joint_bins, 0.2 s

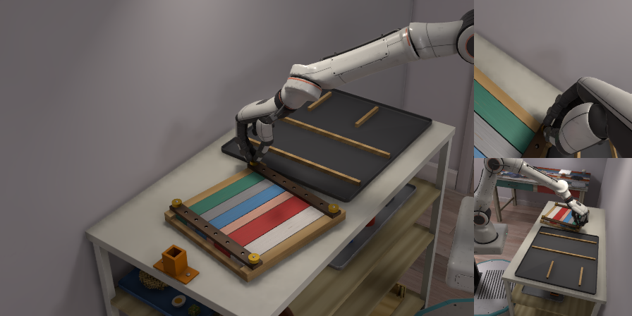R joints -6 17 101 -38 34 37, 723 31 69, 4 1 -100, 95 -31 4, 0, tips 22 58 175, 33 78 176, 9 77 175, -15 61 79, -31 59 72. Torso joints 379. Base. Camera 140 1529 1132, 33 -77 -55, -93 -36 -4

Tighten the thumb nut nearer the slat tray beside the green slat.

118 134 119 91 163 181 0 128 127 129 128 129 128 128 129 128 128 128 128 128 128 128 128 128 128 128
